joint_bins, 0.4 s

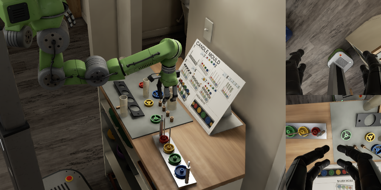R joints 20 -10 83 36 126 140 28, 495 -349 192, -1 1 -100, 22 98 1, 16, tips 19 -16 146, 18 16 146, -18 16 146, -18 -16 146. L joints 45 -21 94 44 107 163 -171, 363 479 249, 0 0 -100, 61 -79 0, 126, tips 18 74 147, 18 -74 147, -18 -74 147, -18 74 147. Torso joints 836. Base. Camera -302 -1359 1200, 44 66 -61, 83 -55 0

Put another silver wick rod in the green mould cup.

95 141 126 110 139 113 51 32 128 128 128 128 128 128 128 128 128 128 128 128 128 128 128 128 128 128 128 255 128 128 128 128 128 128 128 128 128 128 128 128 128 128 128 128
